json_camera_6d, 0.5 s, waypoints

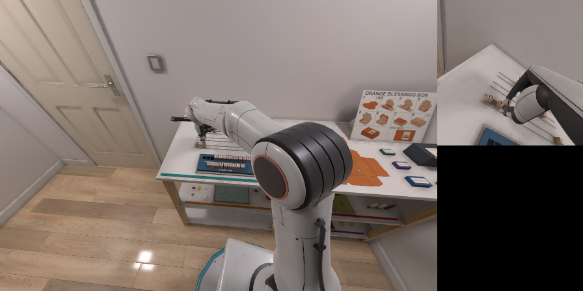R -83 -45 822, 0 70 71, 9 -71 70, 5, tips 21 46 176, 22 83 178, 9 62 92, -14 58 82, -31 59 74. Base. Camera 633, 0 -71 -70
{"arm": {"position": [-0.083, -0.045, 0.822], "rotation": [-0.996, -0.061, 0.060, 0.086, -0.711, 0.698], "gripper": 0.005, "thumb": [0.021, 0.046, 0.176], "index": [0.022, 0.083, 0.178], "middle": [0.009, 0.062, 0.092], "ring": [-0.014, 0.058, 0.082], "little": [-0.031, 0.059, 0.074]}, "base": [0.000, 0.000, 0.000]}

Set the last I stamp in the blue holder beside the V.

{"arm": {"position": [-0.044, 0.010, 0.767], "rotation": [-0.996, -0.057, 0.064, 0.085, -0.703, 0.706], "gripper": 0.000, "thumb": [0.022, 0.055, 0.174], "index": [0.023, 0.073, 0.175], "middle": [0.009, 0.064, 0.089], "ring": [-0.014, 0.060, 0.079], "little": [-0.030, 0.059, 0.073]}, "base": [0.000, 0.000, 0.000]}
